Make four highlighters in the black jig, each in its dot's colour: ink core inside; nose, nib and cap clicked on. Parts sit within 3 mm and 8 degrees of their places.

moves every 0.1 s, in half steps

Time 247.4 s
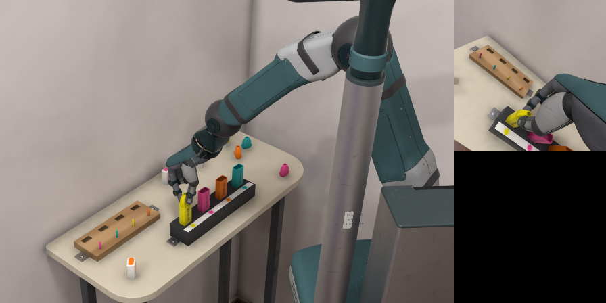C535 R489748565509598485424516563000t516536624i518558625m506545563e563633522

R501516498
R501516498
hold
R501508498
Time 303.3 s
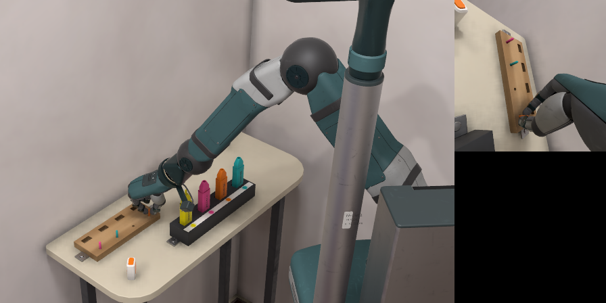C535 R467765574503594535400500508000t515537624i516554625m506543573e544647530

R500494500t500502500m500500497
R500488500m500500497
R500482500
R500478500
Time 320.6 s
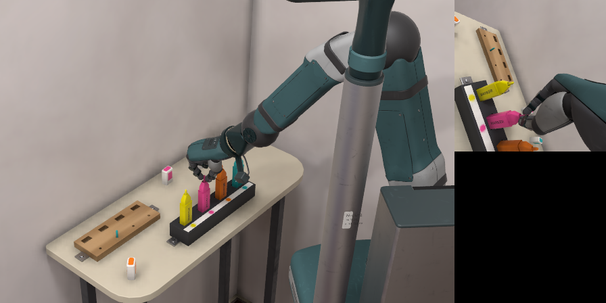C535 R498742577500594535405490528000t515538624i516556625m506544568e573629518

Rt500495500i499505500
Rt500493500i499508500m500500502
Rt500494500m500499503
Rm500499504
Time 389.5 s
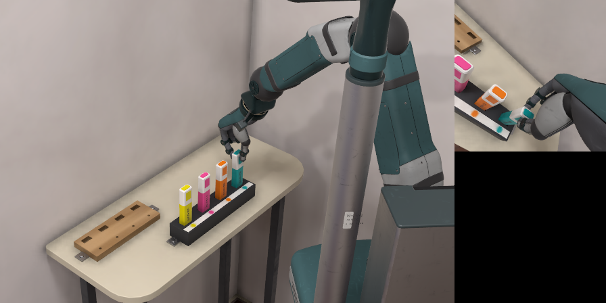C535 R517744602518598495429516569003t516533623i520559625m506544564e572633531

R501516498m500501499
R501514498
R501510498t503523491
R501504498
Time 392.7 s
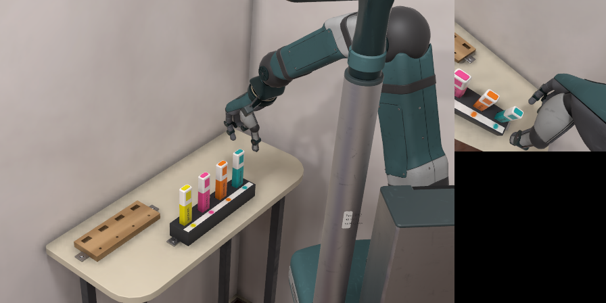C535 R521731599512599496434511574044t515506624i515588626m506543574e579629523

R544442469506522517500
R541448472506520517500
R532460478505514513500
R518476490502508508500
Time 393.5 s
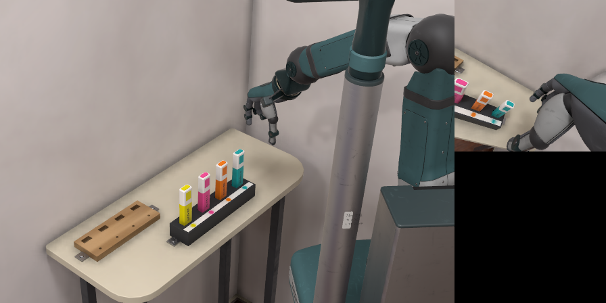C535 R528720593500600500444500583051t515502624i515592626m506543574e591625507

hold
hold
hold
hold
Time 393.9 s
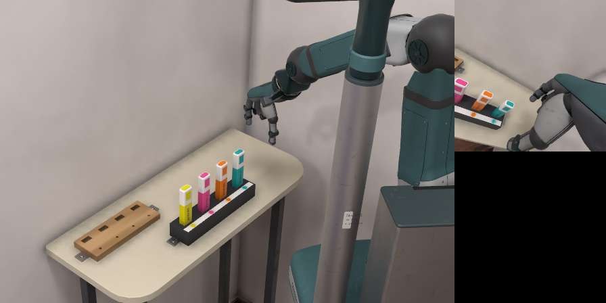C535 R528720593500600500444500583051t515502624i515592626m506543574e591625507

hold
hold
hold
hold
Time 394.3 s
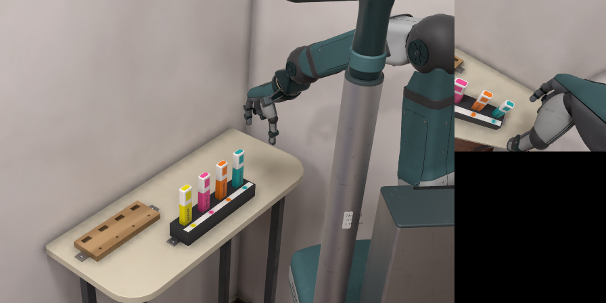C535 R528720593500600500444500583051t515502624i515592626m506543574e591625507

done
